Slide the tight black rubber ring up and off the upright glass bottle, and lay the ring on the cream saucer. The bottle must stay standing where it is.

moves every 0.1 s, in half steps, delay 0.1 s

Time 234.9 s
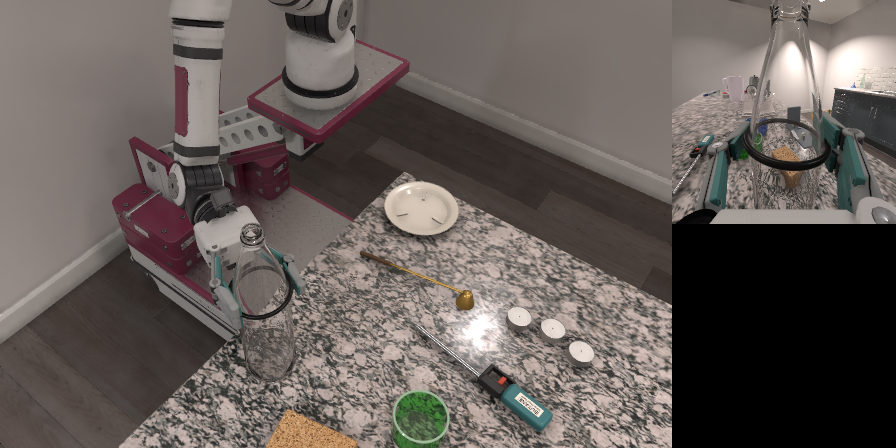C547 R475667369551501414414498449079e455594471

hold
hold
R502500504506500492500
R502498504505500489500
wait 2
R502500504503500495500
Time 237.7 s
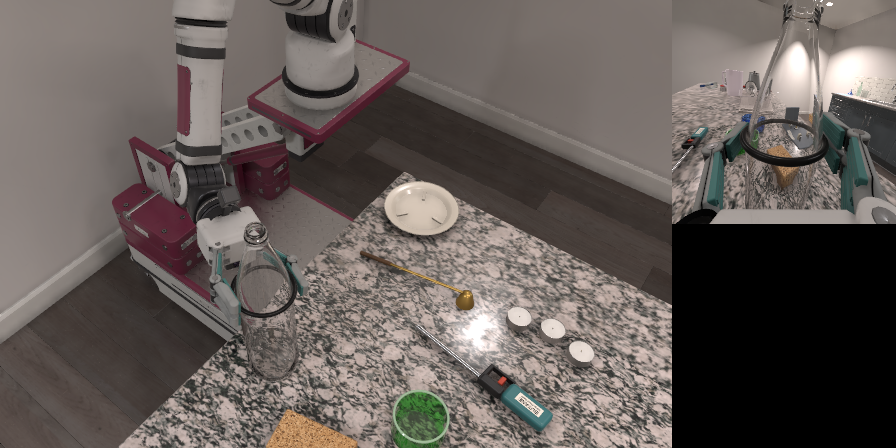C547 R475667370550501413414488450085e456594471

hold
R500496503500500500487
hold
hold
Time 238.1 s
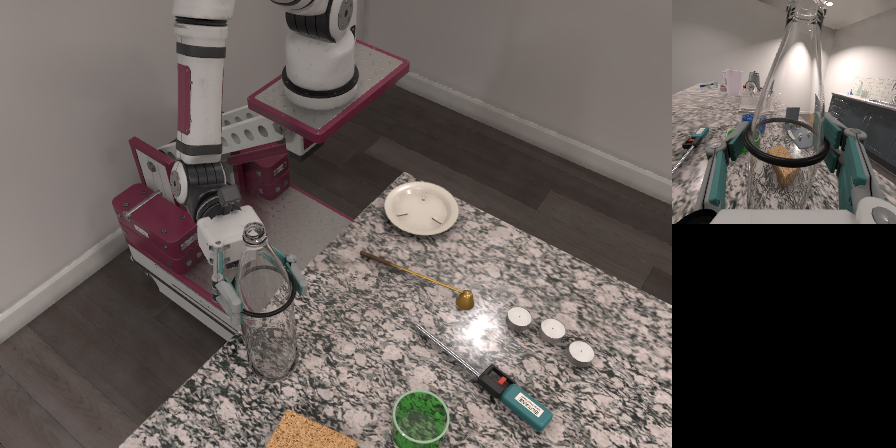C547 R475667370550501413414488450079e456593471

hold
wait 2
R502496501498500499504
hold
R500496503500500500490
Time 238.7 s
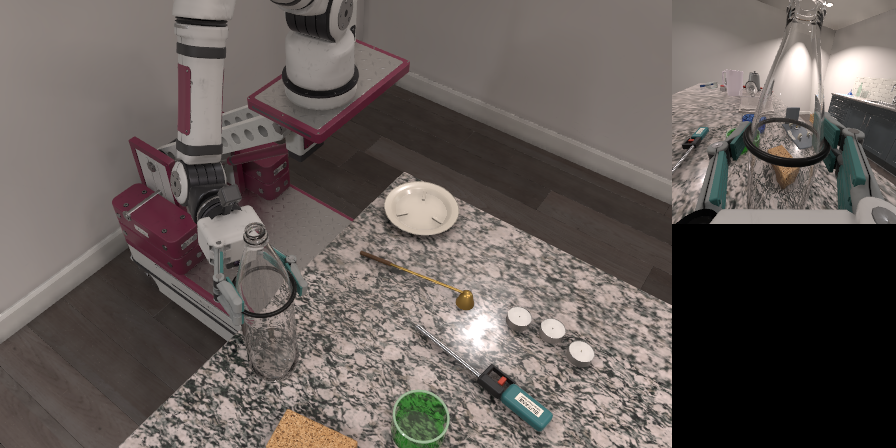C547 R475667370550501413414487450079e456593471

hold
hold
hold
R499496502500500500504
hold
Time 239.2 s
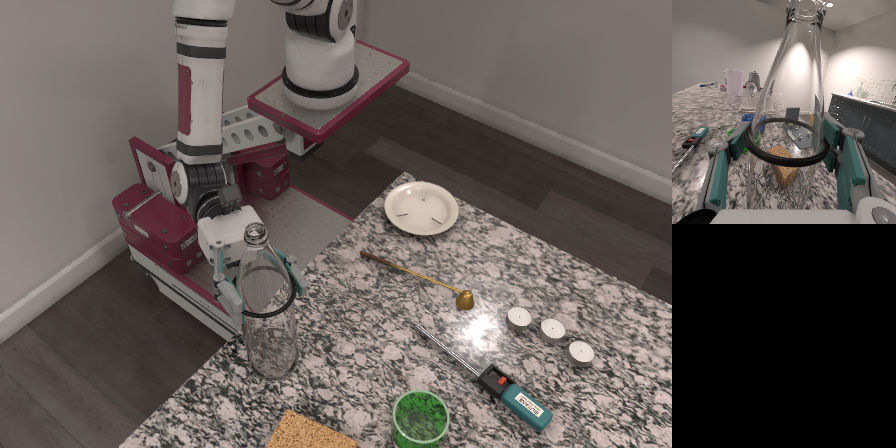C547 R475667370550501413414487450079e456593471

hold
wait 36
R500498503
R500500503501500498500
R500500503502500497500
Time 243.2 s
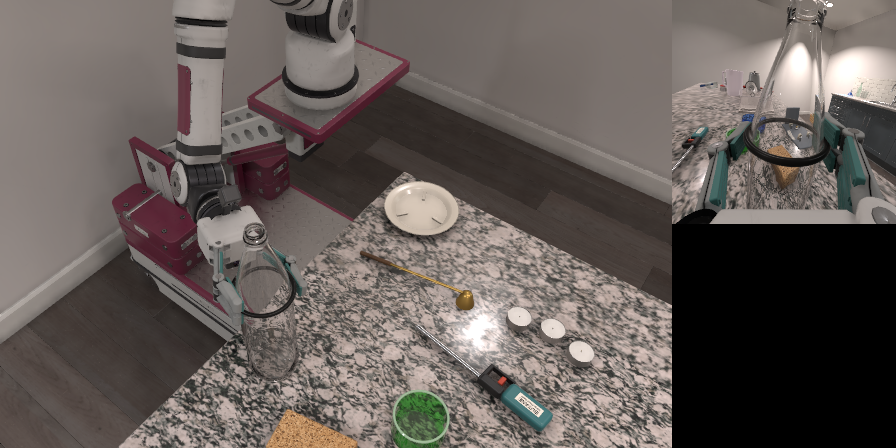C547 R475667370550501413414487450079e456593471

R502500501503500495500
R502500501503500492500
R500498503504500491500
hold
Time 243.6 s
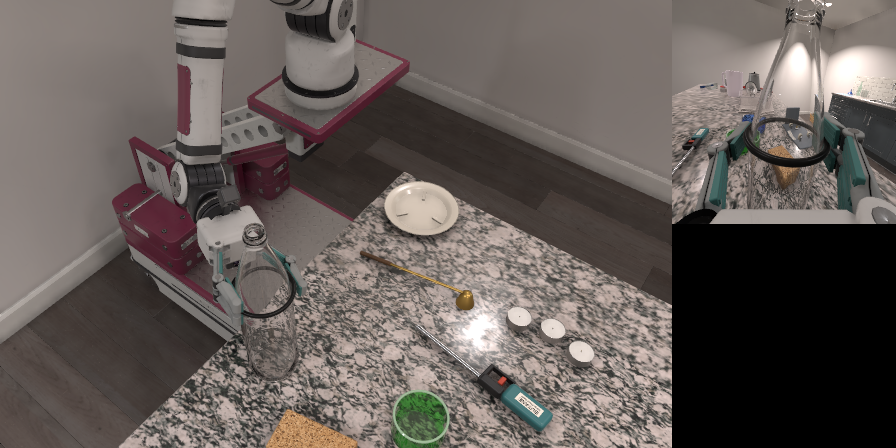C547 R475667370550501413414489450079e456594471

hold
R503500502502500497500
hold
hold
hold
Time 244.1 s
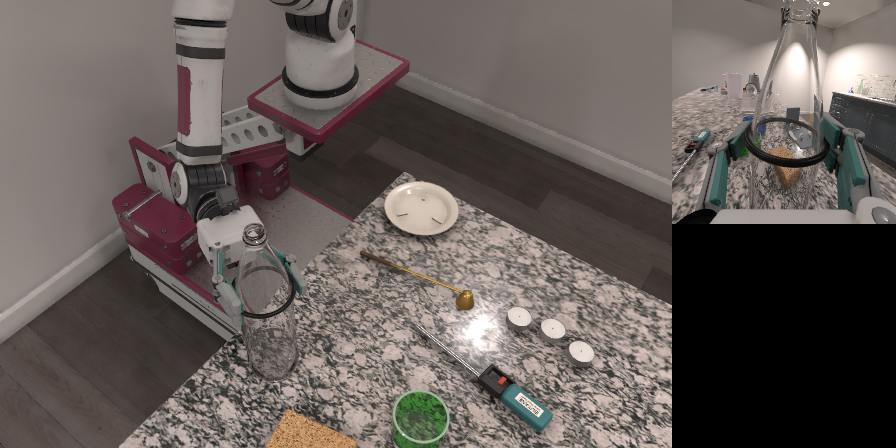C547 R475667370550501413414492450079e456594471

hold
R500498503503500495500
R500498503505500493500
R500498503506500492500
R500496503506500492500
hold
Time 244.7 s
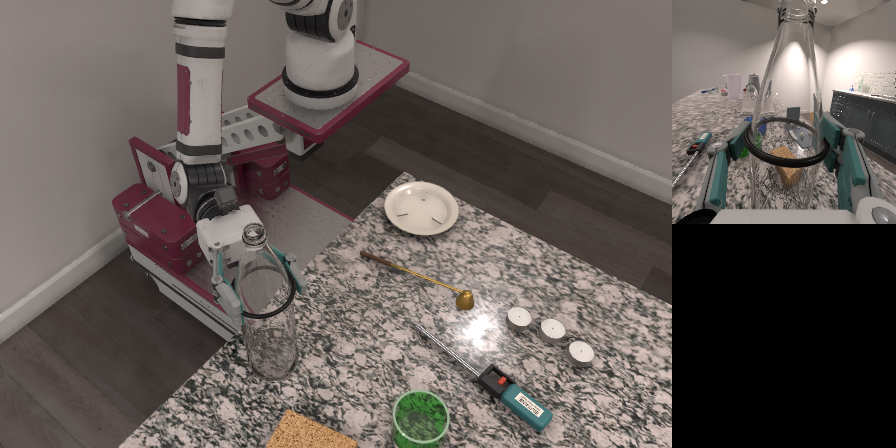C547 R475667370550501413413495450079e455594472

hold
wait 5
R502498504501500496490
hold
hold
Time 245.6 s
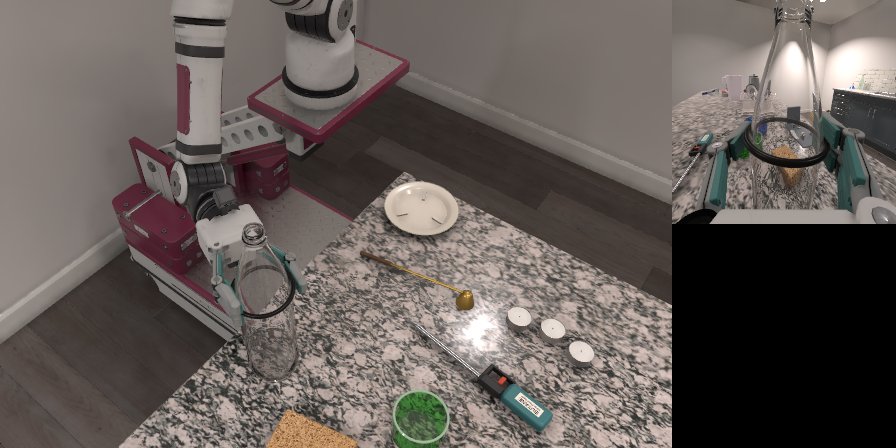C547 R475667370550501413413497450079e455594472

hold
R502500501
R502500501505500493500
R500498503506500492500
R500498503506498492500
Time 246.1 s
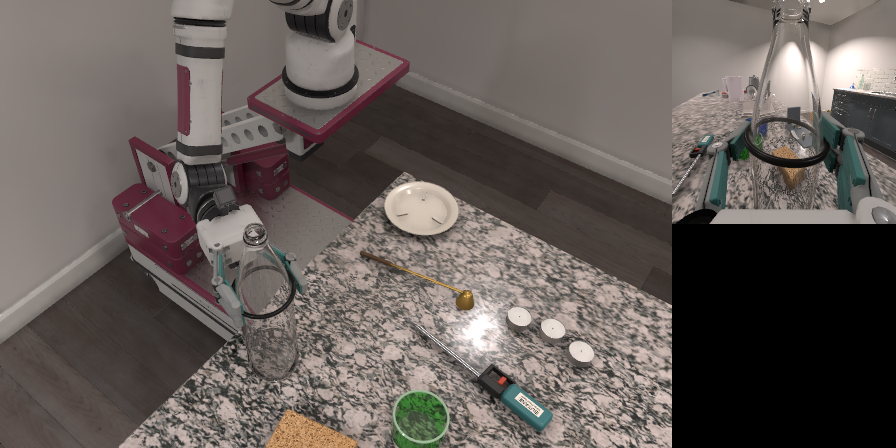C547 R475667370550501413413498450079e455594471

R500498503506498492500
hold
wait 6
R502498504501500498500
R502498504499500502510
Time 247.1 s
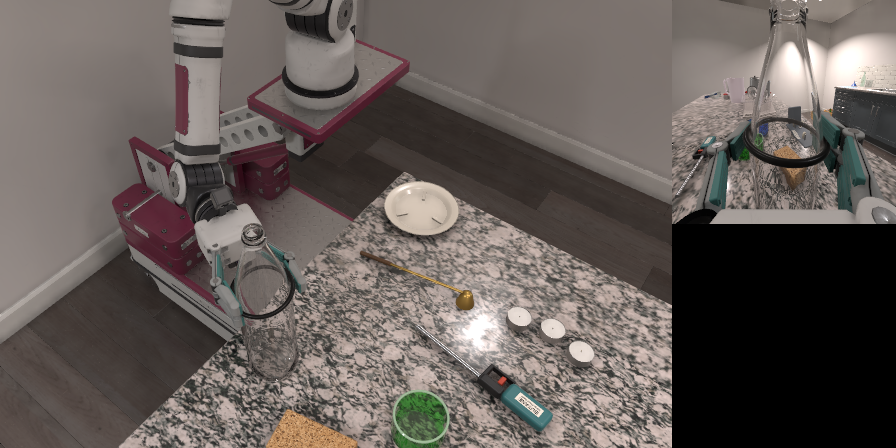C547 R475667370551501414414501449079e455594472

R502498504499500502506
hold
R499496502497500505500
R499496502492500514500
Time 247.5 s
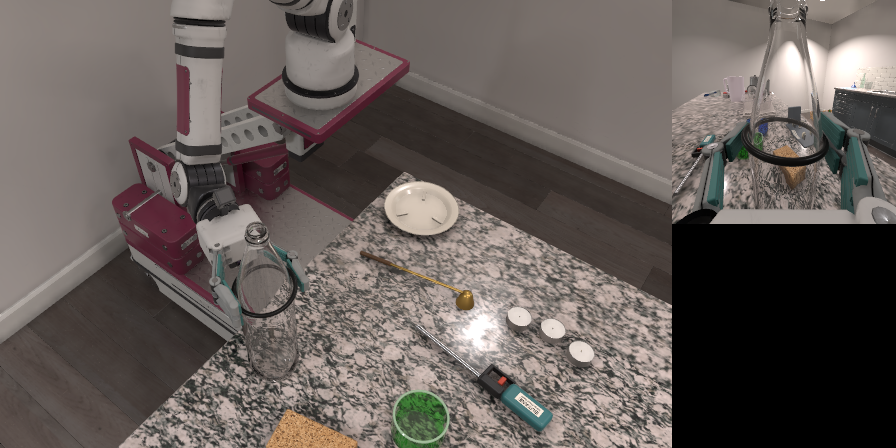C547 R475667370551501414414499449085e455594472

R500494503490500518500
R502494501490500515500
R499496502493500510500
R499496502
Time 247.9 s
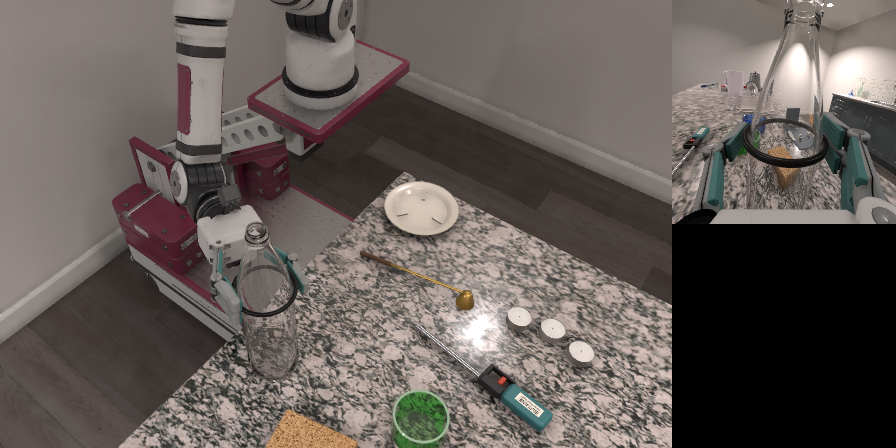C547 R475667370551501414415486450085e456593471

hold
hold
hold
R500496503
R503496502500502500480
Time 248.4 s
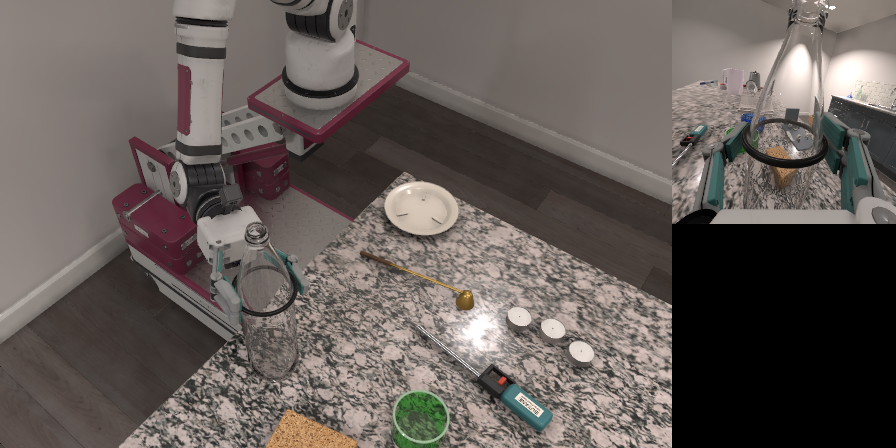C547 R475667370551501414415484450085e456593471

hold
R500496503500500500500
hold
hold
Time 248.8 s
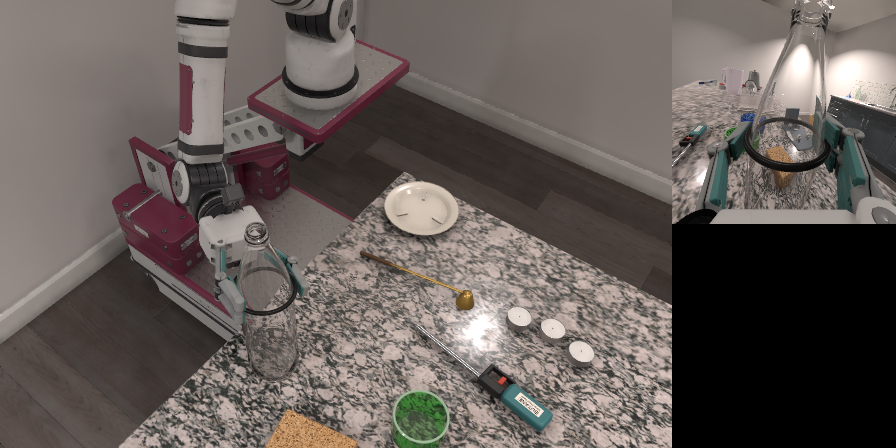C547 R475667370550501413415484450079e457593471

hold
hold
hold
hold
R500496503
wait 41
R500498503
R500500503501500498500
R500500503502500497500
R500500503503500495500
R500498503506500492500
R502498504507500490500
hold
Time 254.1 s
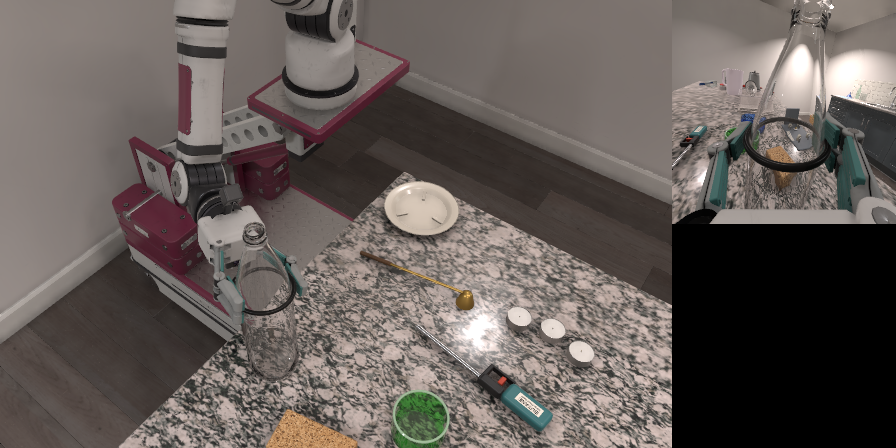C547 R475667370550501413414485450079e456593471

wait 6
R503502502
R503504502
R502504504503500492500
R500504503505500489500
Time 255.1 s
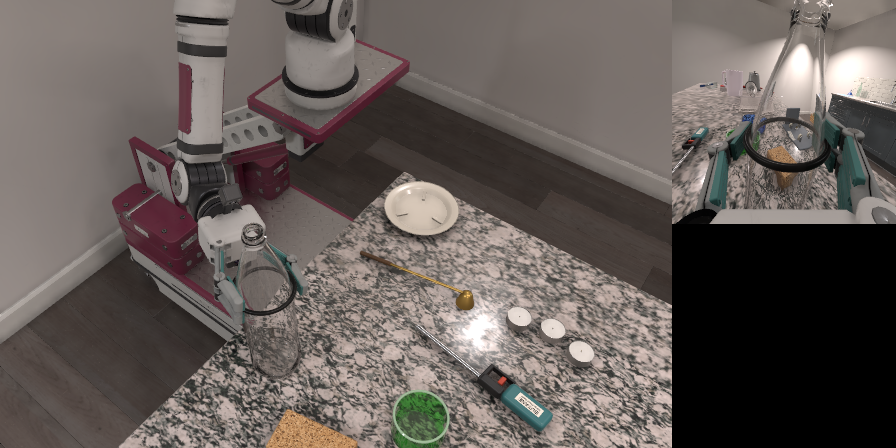C547 R475667370550501413414487450079e456593471

R503504502508500489500
R505504503508498489500
hold
R504504505506500492500
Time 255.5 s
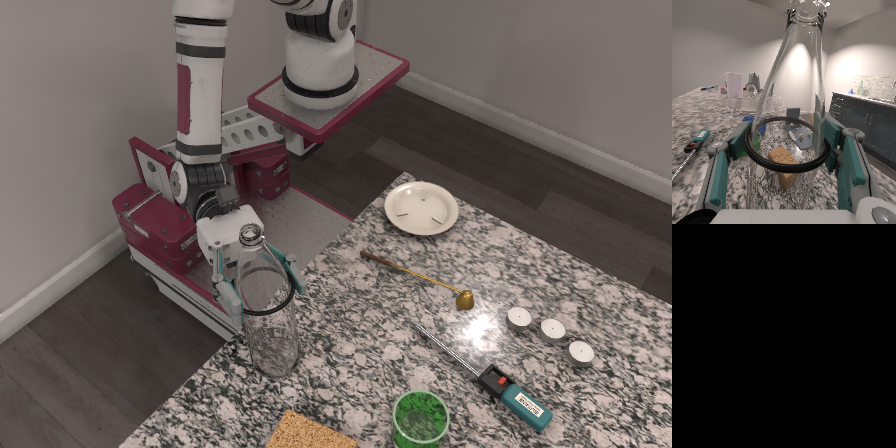C547 R475667370550501414414491450079e456593471

hold
hold
R505504503
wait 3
R504502505507500490500
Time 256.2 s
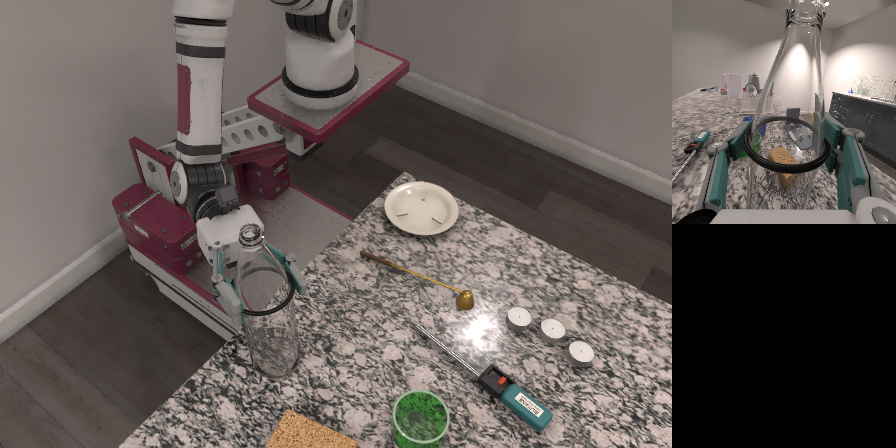C547 R475667370550501413414492450079e456593471

R504502505508500489500
R505502503508498489500
R505502503508498489500
hold
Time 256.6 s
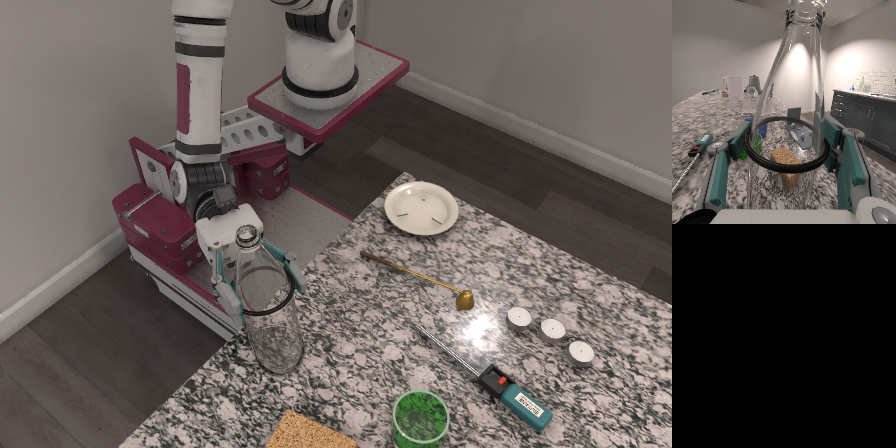C547 R475666370550501414414496450079e455593472

hold
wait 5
R504498505502500497500
R504496505500500500500
R503496502499500504500
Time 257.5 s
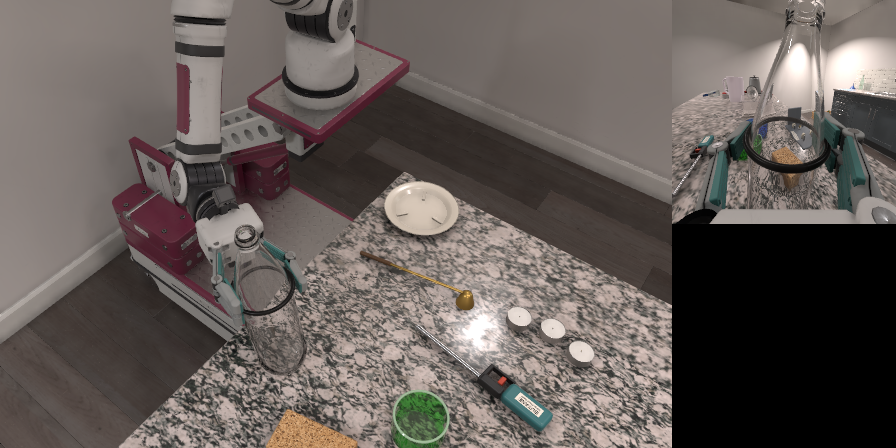C547 R475666370550500413414497450079e455593472

R498496499498500506500
R494496498494500508500
R493498500493500510500
hold
